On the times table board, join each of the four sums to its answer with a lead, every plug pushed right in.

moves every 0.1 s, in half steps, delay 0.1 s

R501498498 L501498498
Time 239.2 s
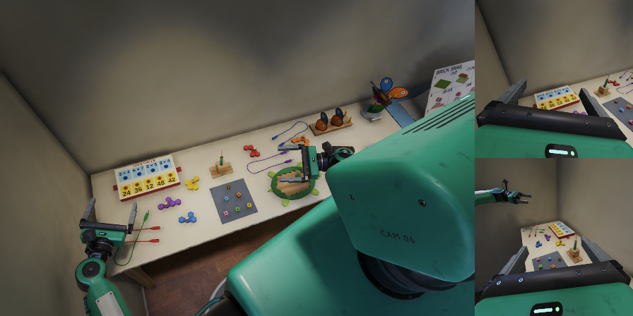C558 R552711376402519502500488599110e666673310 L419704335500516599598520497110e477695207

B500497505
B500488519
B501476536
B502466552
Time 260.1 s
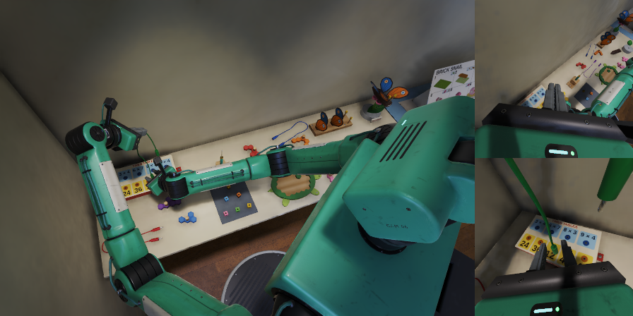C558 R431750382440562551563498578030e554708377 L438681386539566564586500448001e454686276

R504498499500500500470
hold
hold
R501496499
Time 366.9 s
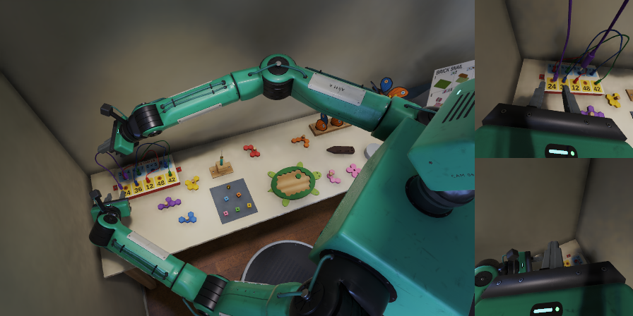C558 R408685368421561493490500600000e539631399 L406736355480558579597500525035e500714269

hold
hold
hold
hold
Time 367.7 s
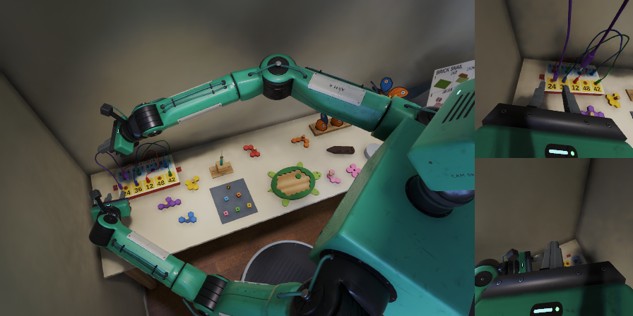C558 R408685368421561493490500600000e539631399 L406736355480558579597500525035e500714269

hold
L501504513497500500495
L499510528
L497518544497500500500
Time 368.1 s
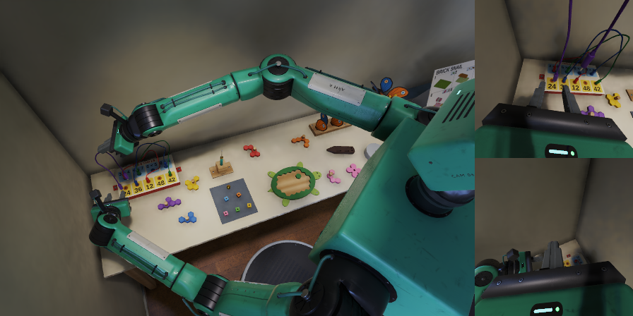C558 R408685368421561493490500600000e539631399 L406737356480559578597500525035e500714270

L496524548
L496524545499500499500
L496522537
L498516527
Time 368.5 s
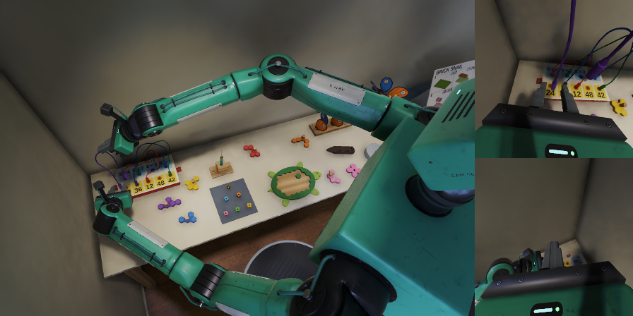C558 R408685368421561493490500600000e539631399 L405742366480560577597499525030e497710277

L500510517
L501504507
hold
L503496500
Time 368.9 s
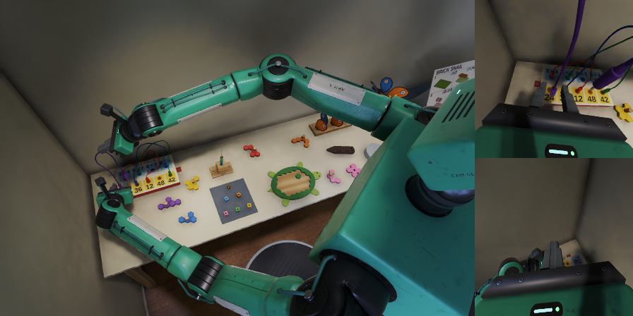C558 R408685368421561493490500600000e539631399 L404745370480560577597499525030e496708280

L503496500500498500470
hold
hold
hold
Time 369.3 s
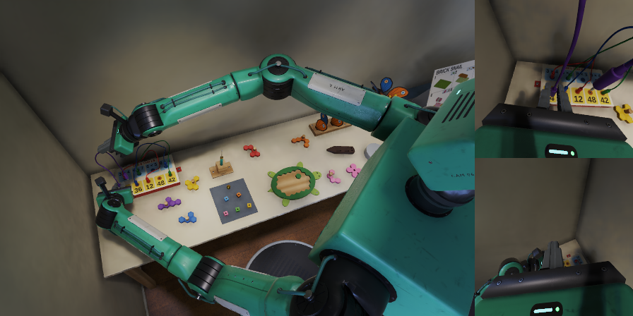C558 R408685368421561493490500600000e539631399 L404745370480560577597499526011e496709280

R504504502 L501502504
R503516506 L498512510
R501530510 L495522518501500501500
R500540514 L494532522503500503500
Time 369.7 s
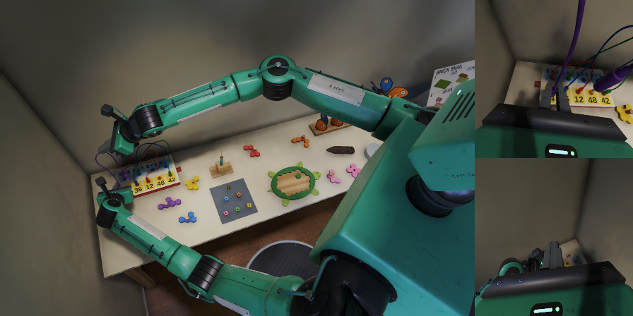C558 R407686369421561493490500600000e539632399 L403746371480560577597499526010e496708281

R501542516 L495536521
R501538513 L498532513
R503528509e495524486 L501526504
R503520506e495516486 L503518500
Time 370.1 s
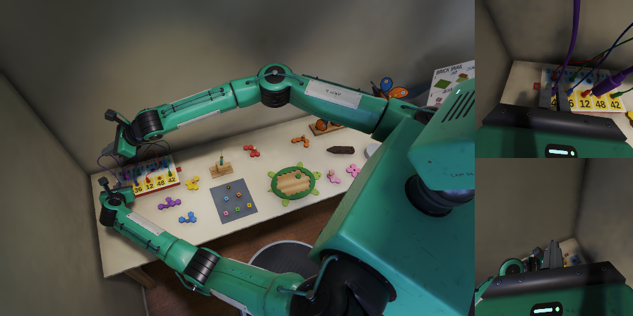C558 R406695372422561492490500600000e538638397 L402754375480559578597500526010e493704285

R504510504 L504510499
hold
hold
L503496500
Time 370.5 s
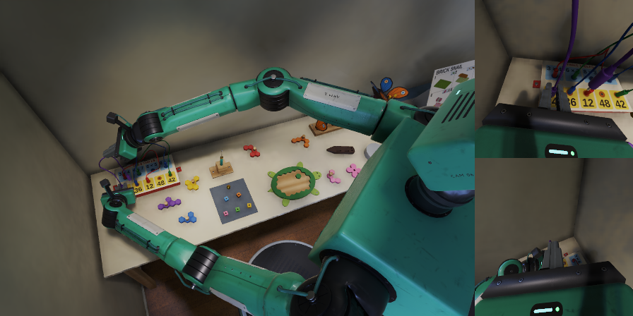C558 R406698373421561492490500600000e538640396 L402757375479559578597500526010e493704286

hold
hold
hold
hold
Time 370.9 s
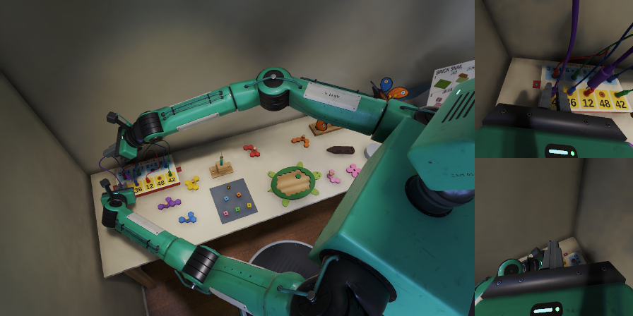C558 R406698373421561492490500600000e538640396 L402757375479559578597500526010e492703286

hold
hold
hold
hold
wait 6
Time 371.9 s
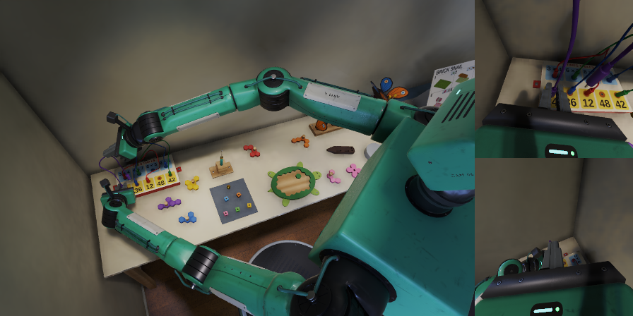C558 R406698373421561492490500600000e538640396 L402757375479559578597500526010e492703286

R506504497 L500498514
R506510497 L495500527501500501500
R506514500 L498500524
R504512502 L503504509
